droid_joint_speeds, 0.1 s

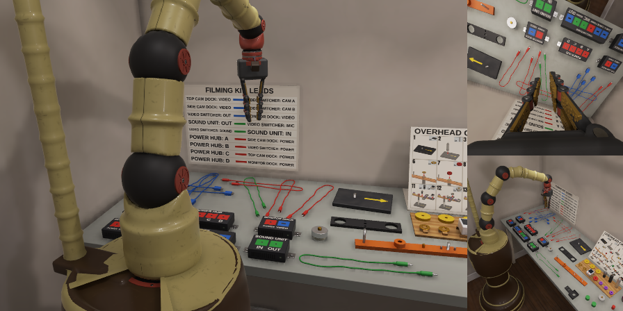R joints -3 15 15 84 0 66 -28, 636 29 1181, 0 0 -100, -50 86 0, 21. Torso joints 265. Base. Camera -564 -446 1489, 86 40 -33, 41 -91 -4

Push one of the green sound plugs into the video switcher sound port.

[0.00, 0.00, 0.00, -0.01, 0.00, 0.01, 0.00, 0.84, -0.087, 0.000, 0.000, 0.00]
